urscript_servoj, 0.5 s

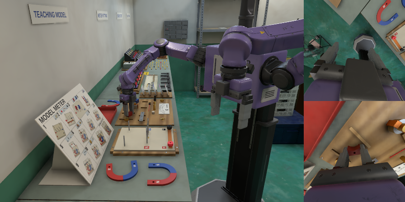R joints 120 69 36 99 -62 -75 -68, 474 -418 22, 0 0 -100, -92 -39 0, 36. L joints 161 49 26 105 -22 -98 59, 464 315 277, 0 0 -100, 0 -100 0, 94. Torso joints 728. Base. Camera 947 730 558, -45 -82 -35, -87 49 -2
servoj([2.1001, 1.2115, 0.6333, 1.7327, -1.0813, -1.3127, -1.1936]) # right
rq_move(158) # right
servoj([2.8128, 0.8501, 0.4499, 1.8394, -0.3893, -1.7070, 1.0231]) # left
rq_move(0) # left
set_torso([0.728])
set_base([0.000, 0.000, 0.0000])

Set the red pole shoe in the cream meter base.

servoj([2.2177, 1.0987, 0.6668, 1.8320, -0.9614, -1.4227, -0.8044]) # right
rq_move(254) # right
servoj([2.8116, 0.8500, 0.4500, 1.8373, -0.3888, -1.7076, 1.0218]) # left
set_base([0.000, 0.000, 0.0005])
